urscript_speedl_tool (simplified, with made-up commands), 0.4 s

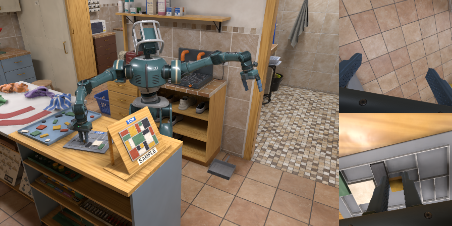R -525 846 1363, 0 100 0, -97 0 24, 23. L 520 573 1515, 34 93 -14, 43 -28 -86, 110. Base. Camera 1756, 0 44 90, 100 0 0

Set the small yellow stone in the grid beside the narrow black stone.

right: speedl(in_tool([0.001, -0.001, 0.018, 0.00, 0.00, 0.00]), a=5)
right: rq_move(212)
left: speedl(in_tool([0.000, 0.000, 0.000, 0.00, 0.00, 0.00]), a=5)
left: rq_move(0)
set_base([0.000, 0.000, 0.000])
